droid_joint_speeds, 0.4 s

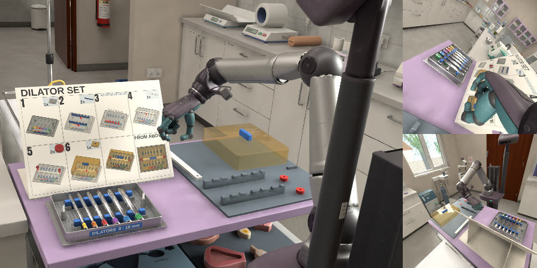R joints 14 31 26 77 31 71 -92, 552 157 139, 0 9 -100, -1 100 9, 18, tips 17 24 106, 17 70 107, 6 43 75, -10 40 66, -22 39 60. Torso joints 610. Base. Camera -605 758 679, 80 -47 -36, -48 -87 8

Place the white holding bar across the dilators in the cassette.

[-0.04, 0.52, -0.13, -0.91, -0.27, 0.48, 0.03, 0.84, 0.000, -0.004, 0.002, -0.003, 0.006, 0.003, 0.001, -0.001, 0.000, 0.000, 0.000, 0.000, 0.000, 0.000, 0.000, 0.000, 0.000, 0.000, 0.000]
